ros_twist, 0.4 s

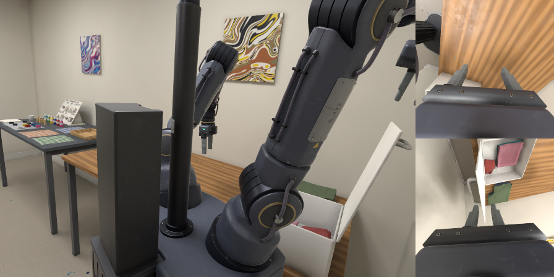R 406 -319 561, 35 28 -89, -28 94 18, 28. L 358 368 251, 4 -5 -100, 84 55 1, 78. Base. Camera -318 -450 550, 62 75 -23, 78 -62 8

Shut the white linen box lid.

right_twist: {linear: {x: 0.029, y: -0.053, z: -0.036}, angular: {x: 0.05, y: 0.00, z: -0.02}}
right_gripper: {position: 0.028}
left_twist: {linear: {x: -0.073, y: 0.166, z: -0.013}, angular: {x: -0.02, y: 0.00, z: 0.08}}
left_gripper: {position: 0.074}
cmd_vel: {linear: {x: 0.000, y: 0.000}, angular: {z: 0.000}}
